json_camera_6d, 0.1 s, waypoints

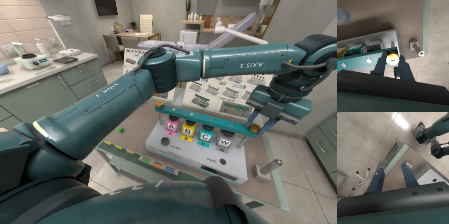R 443 123 237, 0 73 68, -88 33 -35, 43. L 274 47 353, 0 73 68, 69 49 -53, 29. Base. Camera 476, 0 -73 -68
{"right": {"position": [0.443, 0.123, 0.237], "rotation": [0.476, 0.600, -0.642, -0.879, 0.327, -0.346], "gripper": 0.043}, "left": {"position": [0.274, 0.047, 0.353], "rotation": [0.721, -0.473, 0.506, 0.693, 0.492, -0.527], "gripper": 0.029}, "base": [0.000, 0.000, 0.000]}

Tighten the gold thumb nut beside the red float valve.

{"right": {"position": [0.442, 0.122, 0.237], "rotation": [0.476, 0.601, -0.642, -0.879, 0.330, -0.343], "gripper": 0.043}, "left": {"position": [0.274, 0.046, 0.352], "rotation": [0.828, -0.383, 0.409, 0.560, 0.565, -0.606], "gripper": 0.020}, "base": [0.000, -0.001, 0.000]}
